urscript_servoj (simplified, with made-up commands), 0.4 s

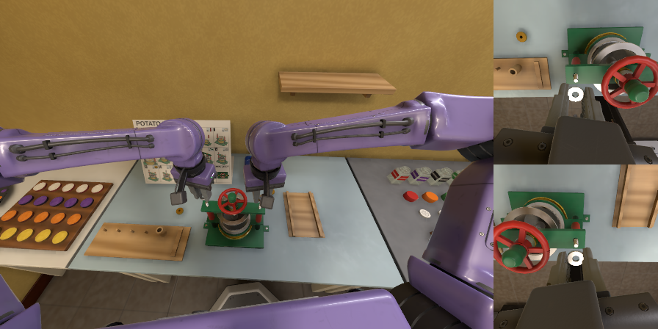R joints 133 34 65 123 -33 -88 99, 366 -75 251, 0 0 -100, 5 -100 0, 21. L joints 128 38 68 120 -35 -94 81, 392 93 251, 0 0 -100, -35 -94 0, 21. Torso joints 756. Base. Head -6 49. Camera 128 -8 669, 66 -7 -75, -11 -99 0
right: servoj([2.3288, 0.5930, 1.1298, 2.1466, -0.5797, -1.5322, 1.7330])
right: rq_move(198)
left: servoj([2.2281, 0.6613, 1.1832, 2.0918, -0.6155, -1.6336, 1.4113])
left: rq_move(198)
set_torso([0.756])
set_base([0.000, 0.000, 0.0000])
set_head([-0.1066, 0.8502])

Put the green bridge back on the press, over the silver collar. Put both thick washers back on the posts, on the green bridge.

right: servoj([2.2755, 0.5913, 1.1146, 2.1663, -0.6618, -1.4897, 1.7451])
right: rq_move(255)
left: servoj([2.1886, 0.6522, 1.1578, 2.1082, -0.6889, -1.5836, 1.4125])
left: rq_move(254)
set_base([0.000, 0.000, -0.0001])
set_head([-0.1052, 0.8501])
